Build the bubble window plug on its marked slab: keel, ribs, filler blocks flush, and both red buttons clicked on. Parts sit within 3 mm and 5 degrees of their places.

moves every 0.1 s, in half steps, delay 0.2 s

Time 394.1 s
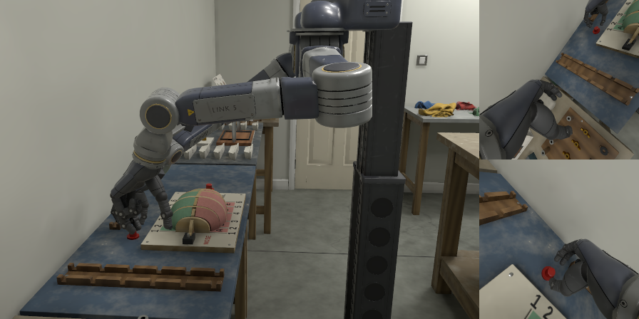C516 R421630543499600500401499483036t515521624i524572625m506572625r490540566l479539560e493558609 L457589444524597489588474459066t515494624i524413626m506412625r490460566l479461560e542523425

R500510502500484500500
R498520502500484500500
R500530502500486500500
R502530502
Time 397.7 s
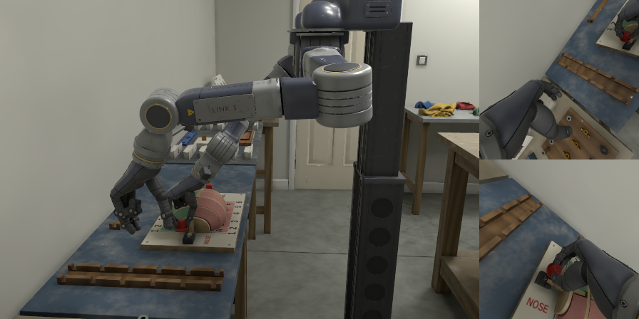C516 R462625526499600500401499512013t516532624i524561625m507560625r491541557l479541552e501567601 L457589444524597490588474459066t515494624i524413626m506412625r490460566l479461560e542523425

Rr500502499
R502500502
hold
hold
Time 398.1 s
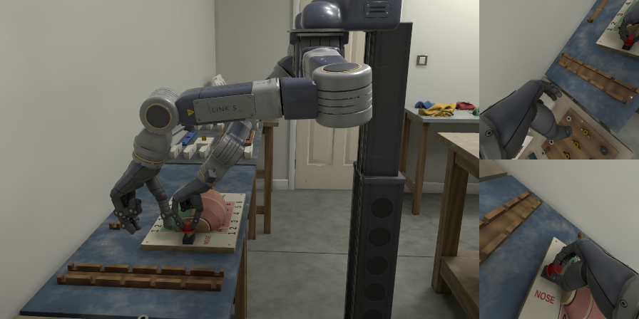C516 R464625525501600500401501514013t516532624i524561625m507560625r490542556l478541551e501567600 L457589444524597489587474459066t515494624i524413626m506412625r490460566l479461560e542523425

R502508502
R501516504
R499512504
R496504503
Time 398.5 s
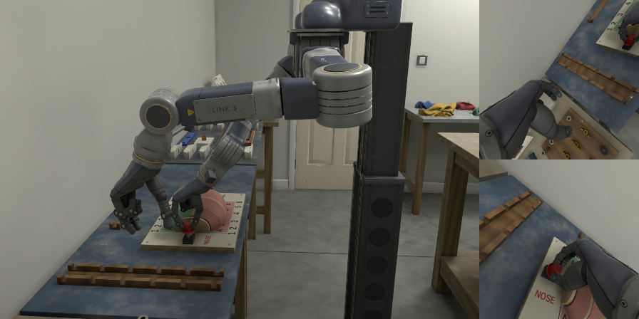C516 R464627525501600500401501514013t516532624i524561625m507560625r490543556l478541551e502568600 L457589444524597489588474459066t515494624i524413626m506412625r490460566l479461560e542523425

R498500500
R500500498
R504500497
R508500499t504527490
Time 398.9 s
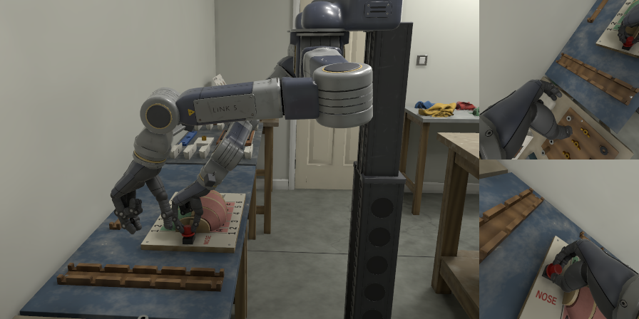C516 R464628525501600500401501514013t515532624i524561625m507559625r490543556l478541551e502568600 L457588444524597489588474459066t515494624i524413626m506412625r490460566l479461560e542523425

R509500503
R507500507
R503500508
R499498508
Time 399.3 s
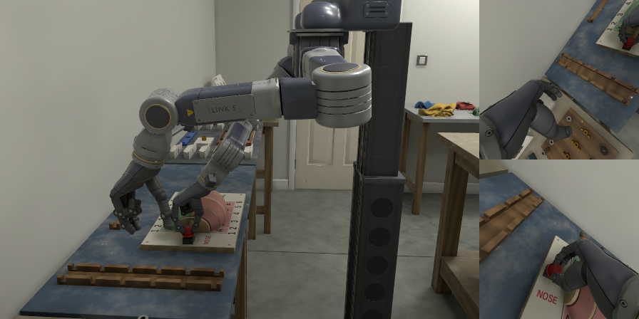C516 R464628526501600500401501514013t516532624i524561625m507559625r490543556l478541551e502568600 L456589444524597489587474459066t515494624i524413626m506412625r490460566l479461560e542523425

R497498505t502523491i498488496m499488495
R494500501t501520493i498490497m499490496
R498502500t501523491i498489496m499489495
R502504500t502526490i497488496m499488494
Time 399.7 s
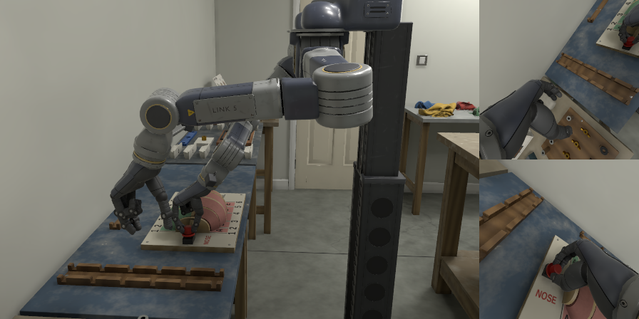C516 R464628526501600500401501513013t517532624i524561625m507559625r490543556l478541551e502568600 L457589444524597489588474459066t515494624i524413626m506412625r490460566l479461560e542523425

R502504502t502527489i497487495m499487493
R502502502t501520493i498490496m499491495
Rt501519494i499491497m500491496
hold
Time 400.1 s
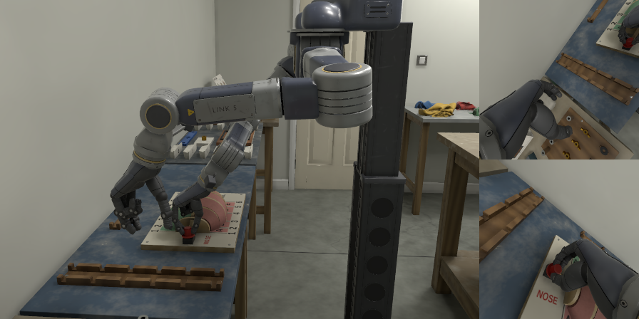C516 R464629525501600500401501514013t516532624i524561625m506559625r490543556l478541551e502569600 L456589444524597489588474459066t515494624i524413626m506412625r490460566l479461560e542523425

hold
R502500502i498491497
R502504502
R502508502
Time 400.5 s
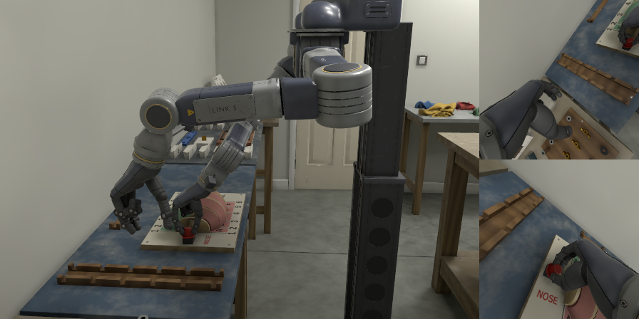C516 R464629525501600500401501514013t516532624i524561625m506559625r490543556l478541551e503569600 L457589444524597489588474459066t515494624i524413626m506412625r490460566l479461560e542523425

R502512502t501521493i498490497
R503518504t501524491i498489496m499490495
R503524504t502527489i498488496m499489495
R503530504t502528488m499488494
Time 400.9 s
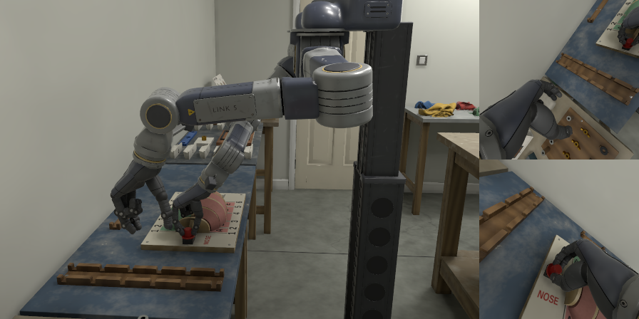C516 R464630525500600499401500514013t516531625i524561625m506559625r490543556l478541551e503569600 L457588444524597489588474459066t515494624i524413626m506412625r490460566l479461560e542523425

R503532504
hold
R505532503
hold
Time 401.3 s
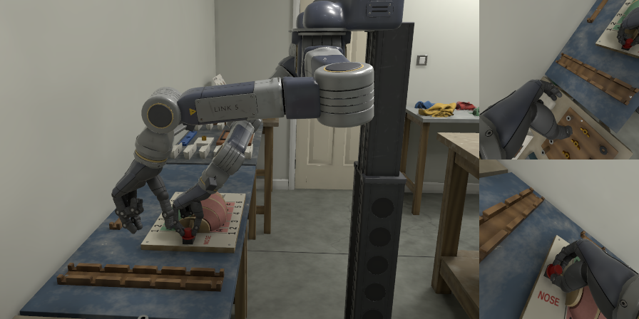C516 R463630525499600499401499514013t515530624i524559624m505557624r490543556l478541551e503569599 L457588444523597489588474459066t515494624i524413626m506412625r490460566l479461560e542524425

hold
R505528503
R505522503
R505514503e498496498
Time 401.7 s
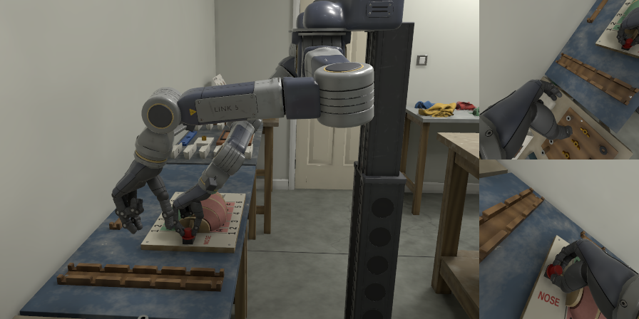C516 R463630525499600499401499514013t515530624i524559624m505557624r490543556l478541551e503569599 L457588444523597489588474459066t515494624i524413626m506412625r490460566l479461560e542524425

R505508503
R503504504
R503500504
R503498504
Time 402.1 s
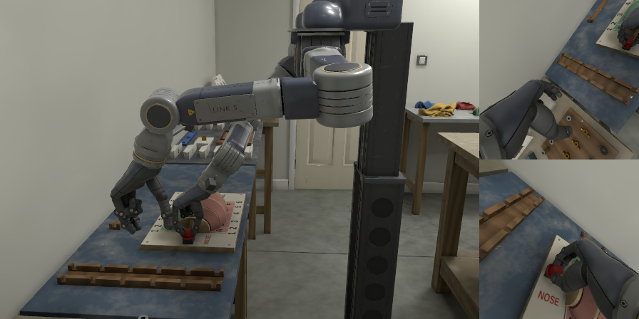C516 R463630525500600500401500514013t515530624i524559624m505557624r490543556l478541551e502568600 L456589444524597489588474459066t515494624i524413626m506412625r490460566l479461560e542523425

R503496504
R503494504
Rt502525491i498490496
Rt503527490i497488496m500487494
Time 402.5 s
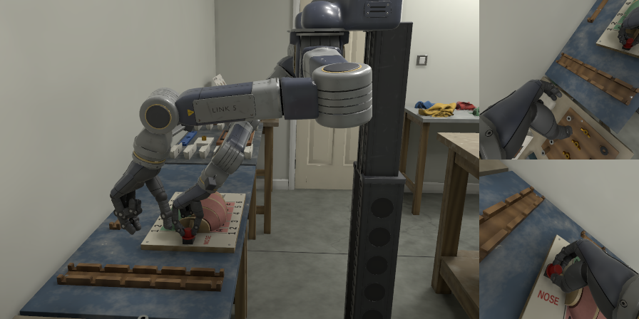C516 R464630525501600500401501514013t515531624i524560625m505558625r490543556l478541551e502568600 L456589444524597489588474459066t515494624i524413626m506412625r490460566l479461560e542523425

Ri497488495
hold
hold
Rt501514496i499494498m500493497
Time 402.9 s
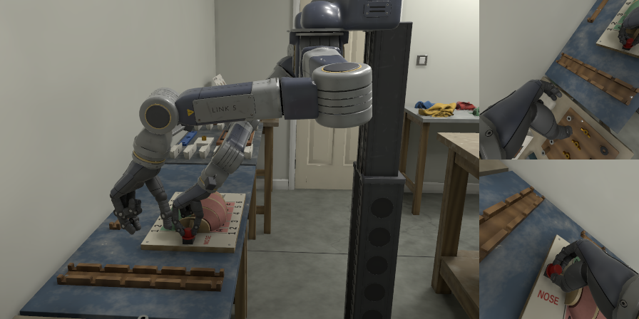C516 R464630525500600500401501514013t516531624i523560625m505558625r490543556l478541551e502568600 L457588444524597489588474459066t515494624i524413626m506412625r490460566l479461560e542523425

Rt500500499i500500501m501500500
Rt500499500i500501500m500502500
Rt500498500i500503500m500503500
Rt500497500i500504500m499504500
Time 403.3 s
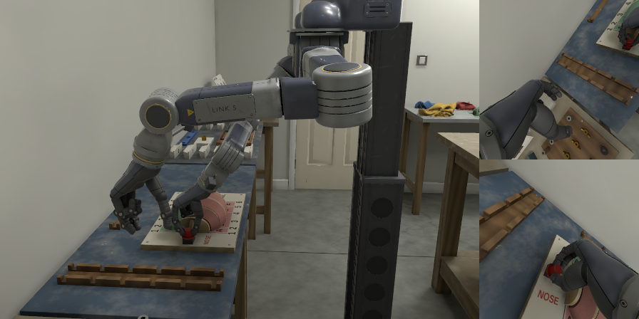C516 R464630525500600500401500514017t516529624i524562626m505559625r490543556l478541551e502568600 L457588444524597489588474459066t515494624i524413626m506412625r490460566l479461560e542523425

Rt500494500i500508500m500509500r500499502l500499501
R502492502t500492500i500508500m501510500r500497503l501497503
R504482499t500495500m501508500r500498506l500498505
R509464493r500499504
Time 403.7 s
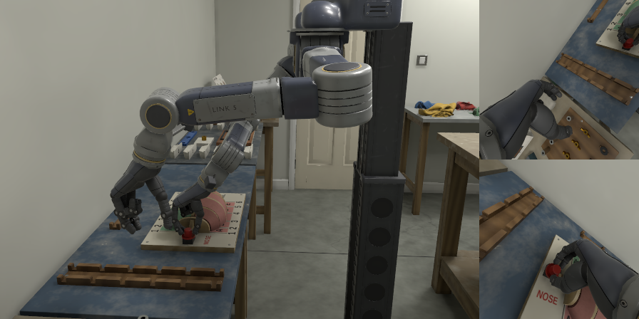C516 R464629526501600500401501514027t516525624i524568625m505566625r490542557l478541551e502568600 L457588444524597489588474459066t515494624i524413626m506412625r490460566l479461560e542523425

R519444481l500500502
R536424462r500500502l501500502e480476463
R550410446e479468443
R557404438r500500502e483466430
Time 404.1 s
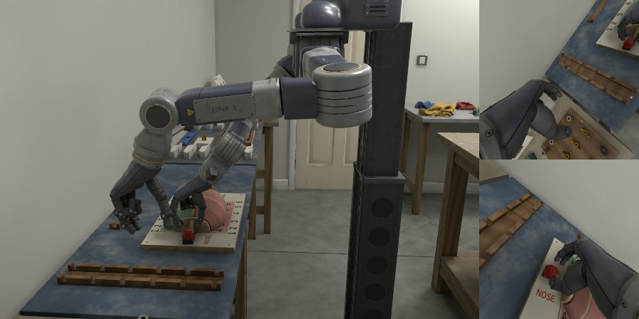C516 R466620522501600500401501514036t515521624i524572625m506572625r490541562l478539556e500565596 L457589444524597489588474459066t515494624i524413626m506412625r490460566l479461560e542523425

R555410439r500500502l500500502e488466427
R541434455r500500502e495472442
R527460476r500500502l500500502e498480462
R513482492
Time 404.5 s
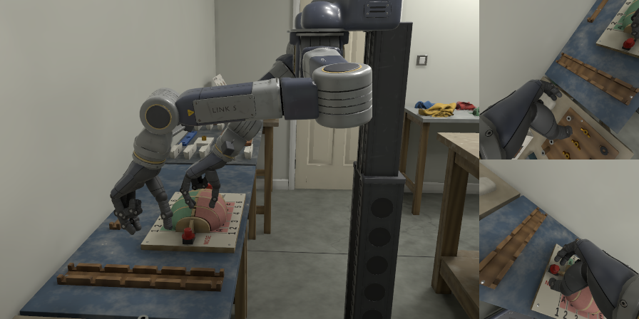C516 R478599508500600500401500514036t515521624i524572625m506572625r490540564l479539558e497559582 L457589444524597490588474459066t515494624i524413626m506412625r490460566l479461560e542523425

hold
hold
hold
hold
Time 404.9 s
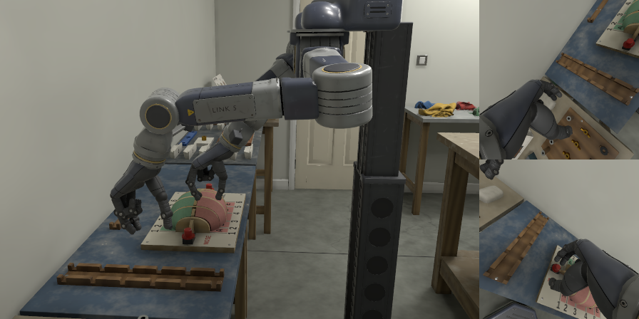C516 R480597507501600500401501514036t515521624i524572625m506572625r490540566l479539560e497557580 L457588444524597489588474459066t515494624i524413626m506412625r490460566l479461560e542523425

hold
R503506508504494501500t500499500i500502500m501502500
R502518516510486500500
R502534528518476499500
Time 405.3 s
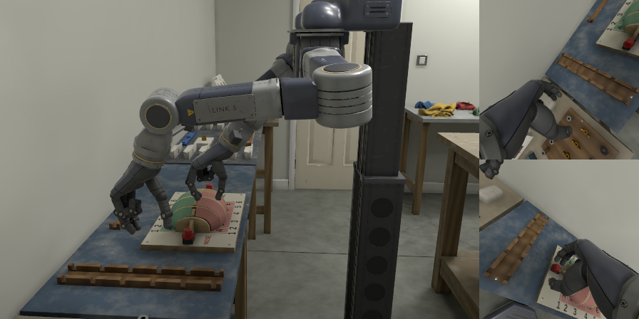C516 R480597507501600500401501513036t515521624i524572625m506572625r490540566l479539560e497558581 L457589444524597489588474459066t515494624i524413626m506412625r490460566l479461560e542523425

R504546538526466500500
R507556543531458503500
R507560547533456505500
R508560549533456507500e495502531
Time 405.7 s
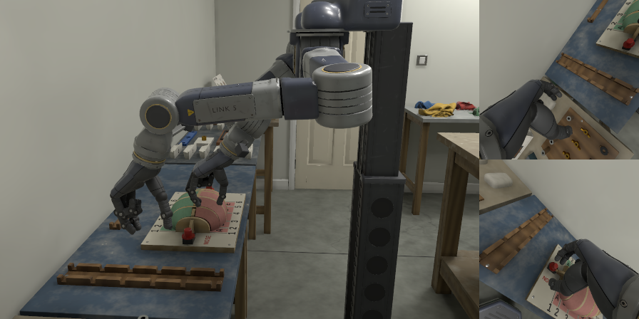C516 R480605514499599516400500492038t515520624i524574625m507574625r490540566l479539560e497560587 L457589444524597489588474459066t515494624i524413626m506412625r490460566l479461560e542523425

R508562549532454511500e494500529
R510562549530454513500e496502529
R510562549529456516500e498504525
R509558547527458518500e498502523
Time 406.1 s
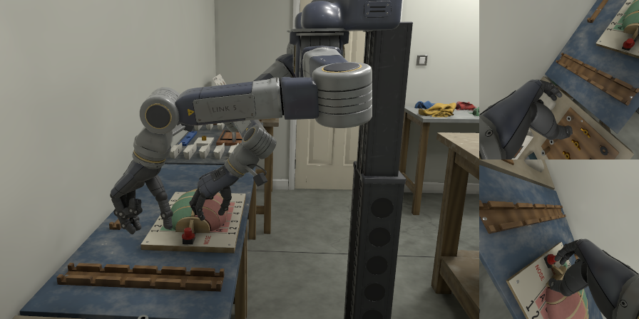C516 R481619525483591537409500459038t515520624i524574625m507574625r490540566l479539560e496560594 L457589444524597489588474459066t515494624i524413626m506412625r490460566l479461560e542523425

R509554545523462517500e499500518
R507538533516472514500
R505522519509484509500
R504510510505492503500
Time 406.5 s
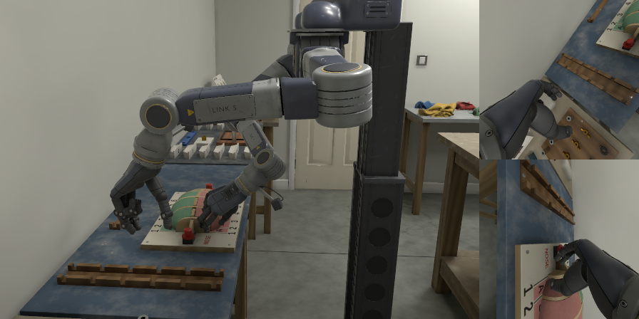C516 R481631535459579545426500433038t515520624i524574625m507574625r490540566l479539560e495561598 L457588444524597489588474459066t515494624i524413626m506412625r490460566l479461560e542523425

hold
R500500502
hold
hold
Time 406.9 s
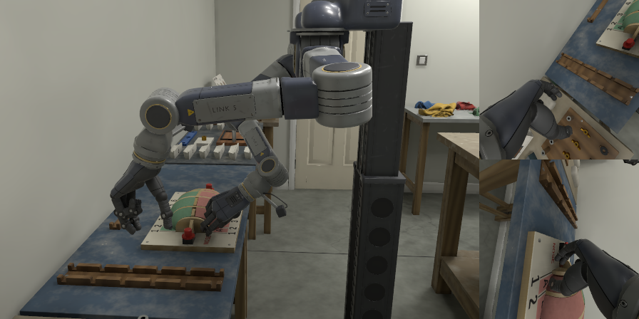C516 R481633536455577545430500429038t515520624i524574625m507574625r490540566l479539560e495561598 L457589444524597489588474459066t515494624i524413626m506412625r490460566l479461560e542523425

hold
R500498502500500502500
R496498503
R490500504
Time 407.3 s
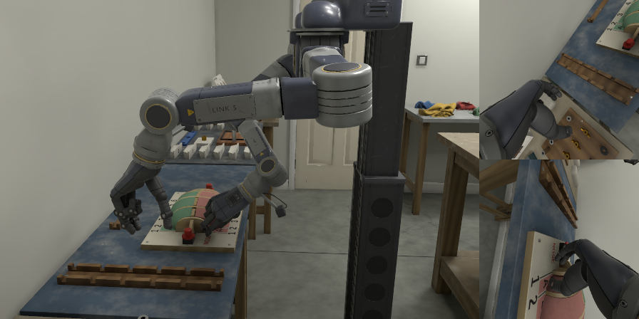C516 R481633537454576545429500429038t515520624i524574625m507574625r490540566l479539560e495561598 L457589444524597489588474459066t515494624i524413626m506412625r490460566l479461560e542523425

R485500504
R486498504
R490498504
R496498501
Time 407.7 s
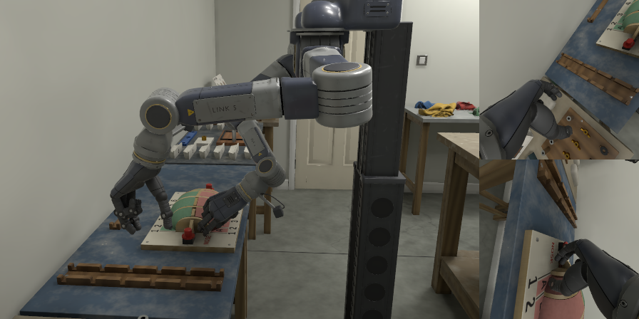C516 R478633537454576546429500429038t515520624i524574625m507574625r490540566l479539560e495560599 L457589444524597489588474459066t515494624i524413626m506412625r490460566l479461560e542523425

R498498500
hold
hold
hold
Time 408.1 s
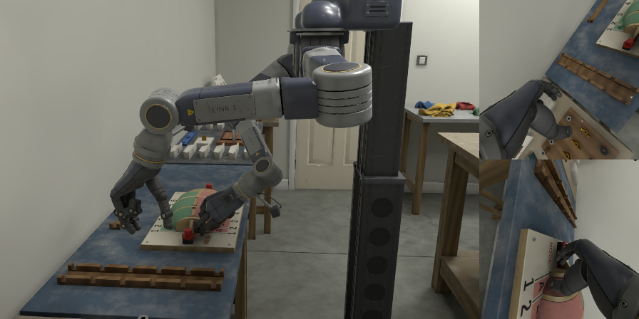C516 R477633537454576546429500429039t516520624i524574625m507574625r490540566l479539560e495560599 L457589444524597489588474459066t515494624i524413626m506412625r490460566l479461560e542523425

R508498501
R516492498
R526472488
R534450474e496492474
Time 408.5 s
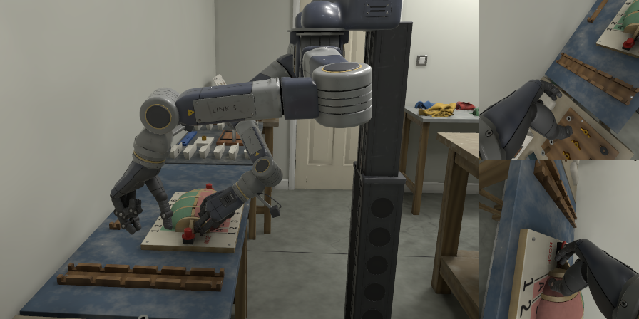C516 R478633537454576546429500429039t516520624i524574625m507574625r490540566l479539560e495560599 L457589444524597489588474459066t515494624i524413626m506412625r490460566l479461560e542523425

R542422457e493484457
R546400444e493480442
R543396441e498476436
R540408447e502476437
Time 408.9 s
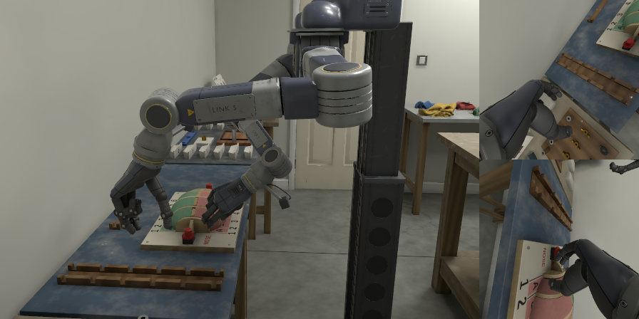C516 R487616527454576545429500429039t516520624i524574625m507574625r490540566l479539560e494557591 L457589444524597489588474459066t515494624i524413626m506412625r490460566l479461560e542523425

R531432463e502480451
R519458479e501486467
R509480491
hold
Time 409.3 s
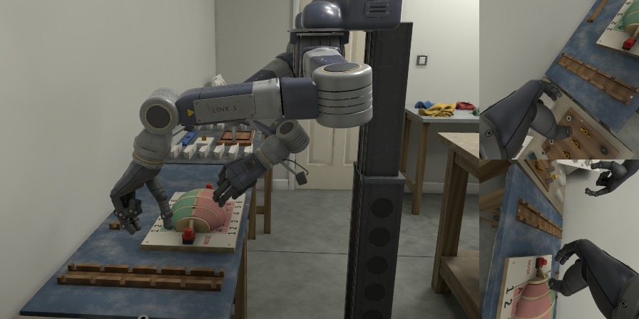C516 R493601518454576546430500429039t516520624i524574625m507574625r490540566l479539560e494553580 L457589444524597489588474459066t515494624i524413626m506412625r490460566l479461560e542523425

hold
hold
hold
hold
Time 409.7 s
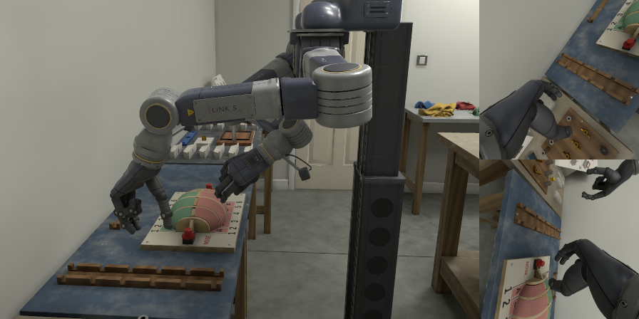C516 R493601518454576546429500429039t516520624i524574625m507574625r490540566l479539560e494553579 L457589444524597489587474459066t515494624i524413626m506412625r490460566l479461560e542523425

hold
hold
hold
hold
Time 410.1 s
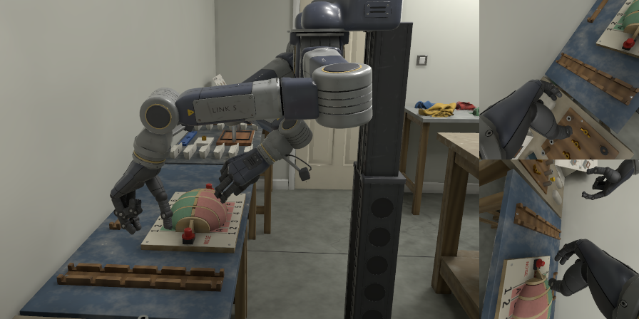C516 R493601518454576546429500429039t516520624i524574625m507574625r490540566l479539560e494553579 L457589444524597489588474459066t515494624i524413626m506412625r490460566l479461560e542523425

hold
hold
hold
hold
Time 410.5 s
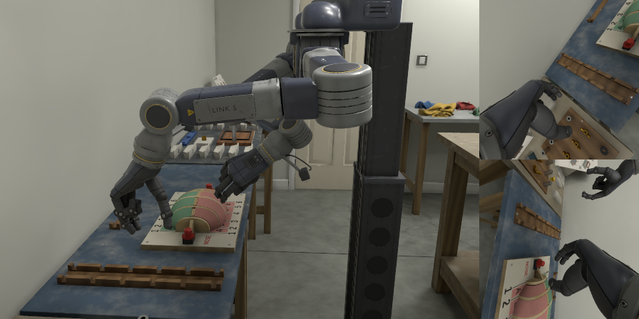C516 R493601518454576546429500429039t516520624i524574625m507574625r490540566l479539560e494553579 L457589444524597489588474459066t515494624i524413626m506412625r490460566l479461560e542523425

hold
hold
hold
hold
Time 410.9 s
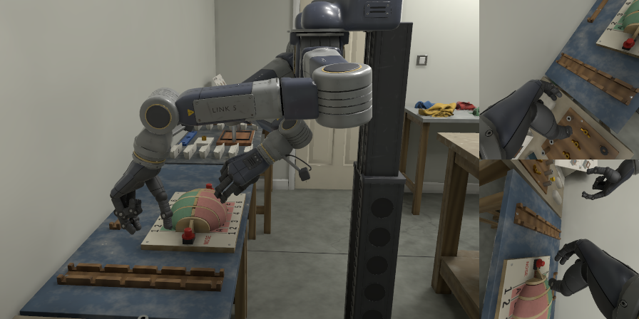C516 R493601518454576546429500429039t516520624i524574625m507574625r490540566l479539560e494553579 L457589444524597489588474459066t515494624i524413626m506412625r490460566l479461560e542523425

hold
hold
hold
hold
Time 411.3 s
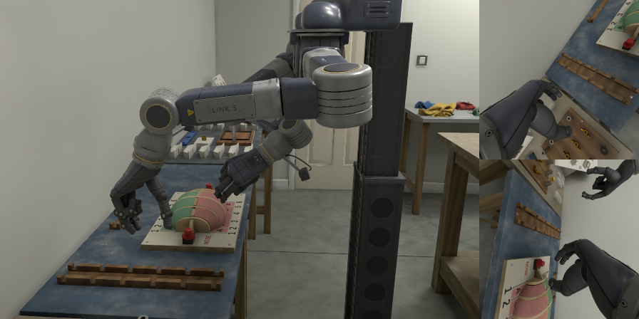C516 R493601518454576546429500429039t516520624i524574625m507574625r490540566l479539560e494553579 L457589444524597489588474459066t515494624i524413626m506412625r490460566l479461560e542523425

done
